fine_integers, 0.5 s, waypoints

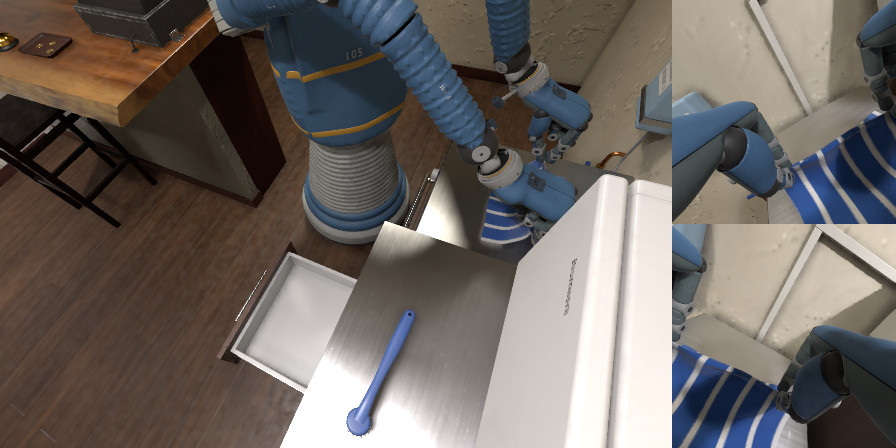R 760 252 341, 12 18 -98, 72 66 21, 0, tips 27 62 196, 30 87 198, 11 72 101, -19 69 90. L 588 421 339, 17 10 -98, -70 -69 -19, 0, tips 27 -59 198, 31 -84 200, 11 -72 101, -19 -69 90. Camera 1013 -290 1109, -50 7 -86, 33 94 -11
76010,25213,34094,12291,28260,3311,0,2736,6242,19598,3041,8720,19811,1112,7209,10097,-1860,6872,9000,58822,42091,33912,-27478,11531,-1846,0,2687,-5877,19834,3116,-8352,20046,1083,-7179,10104,-1931,-6867,9034

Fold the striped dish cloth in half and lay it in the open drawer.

75749,23808,37288,12700,27012,5114,0,2749,6360,19555,3067,8543,19790,1106,7167,10121,-1857,6858,9005,58977,41214,37236,-26396,11208,-2947,0,2776,-6897,19590,3237,-7356,19664,1084,-7182,10093,-1936,-6876,9036
